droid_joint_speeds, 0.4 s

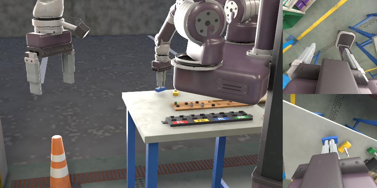R joints 31 87 -4 57 0 40 -18, 515 -458 54, 1 -1 -100, -22 -97 0, 7. L joints 43 18 13 110 0 39 -43, 324 432 320, 0 0 -100, 0 -100 0, 94. Torso joints 902. Base. Camera -262 970 562, 50 -80 -33, -85 -53 1

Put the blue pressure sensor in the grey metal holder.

[0.11, -0.83, 0.48, 1.24, 0.02, -0.89, 0.20, 1.00, 0.00, 0.00, 0.00, 0.00, 0.00, 0.00, 0.00, 0.00, 0.000, 0.000, 0.000, 0.000]
